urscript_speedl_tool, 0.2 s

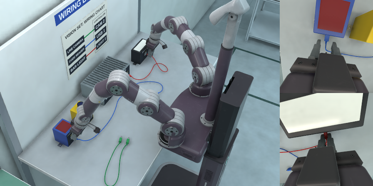R 100 1439 1795, -14 99 8, 48 0 88, 11. L -296 1409 1087, -28 95 15, 49 0 87, 38. Base. Camera 2312, 1 71 70, 100 -2 0

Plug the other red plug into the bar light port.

speedl(in_tool([0.020, -0.001, 0.004, 0.00, 0.00, 0.00]), a=5) # right
rq_move(254) # right
speedl(in_tool([0.000, 0.000, 0.000, 0.00, 0.00, 0.00]), a=5) # left
rq_move(152) # left
set_base([0.000, 0.000, 0.00])
